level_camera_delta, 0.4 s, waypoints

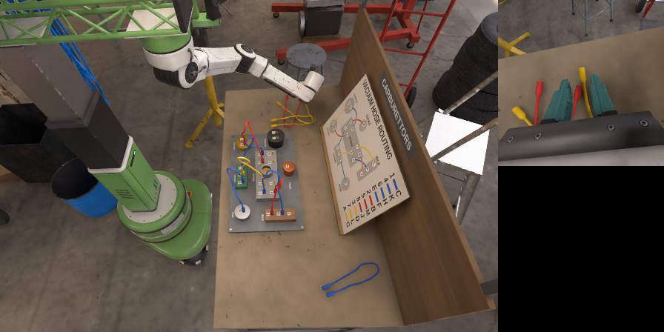R 230 1056 1153, -1 79 62, 100 0 1, 30. Base. Camera 1125, -5 84 55, 100 7 0

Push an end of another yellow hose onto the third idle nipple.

R500520517503499499496 B500500500
